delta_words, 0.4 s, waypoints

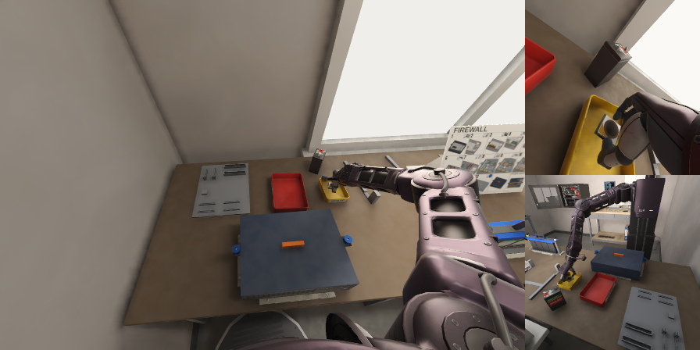R 308 626 498, 0 100 0, 26 0 96, 20, tips 13 16 91, 14 61 92, 5 37 53, -9 36 47, -18 35 43. Base. Head -12 48. Camera 662, 0 74 67, 100 0 0

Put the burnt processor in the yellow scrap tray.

R down 30 tipaway 0 close 15t500506499i501493497m500500500r500500500l500500500 B500500500
